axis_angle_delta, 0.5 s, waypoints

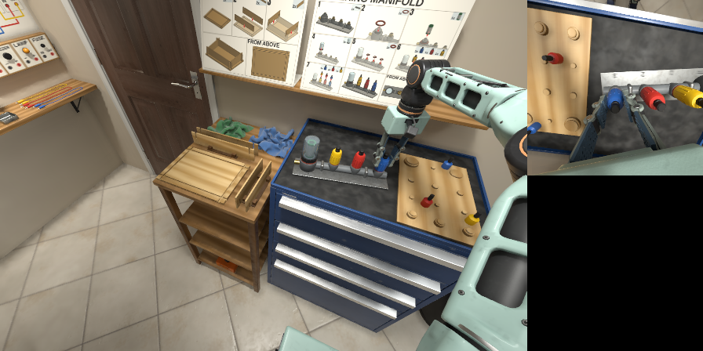R 668 26 95, 0 -1 -100, -40 92 -1, 32. Base. Camera -7 167 608, 63 28 -72, 40 -92 0

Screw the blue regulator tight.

position: 0.1 -0.1 0.0; rotation: -0.18 -0.25 -0.95 0.5; gripper: 4.7
base: 0.0 0.0 0.0
